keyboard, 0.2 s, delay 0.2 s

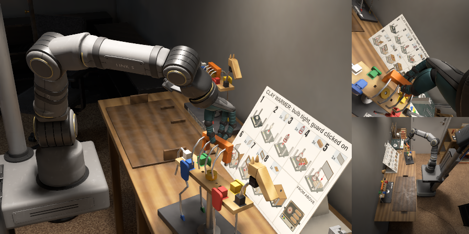R 102 463 844, 3 100 -6, 87 1 50, 13, tips 11 20 105, 20 44 106, 6 47 106. Base. Camera 761, 0 44 90, 100 0 0

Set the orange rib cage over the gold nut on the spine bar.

> a1 f14 s1 x13 index 0 0 -1
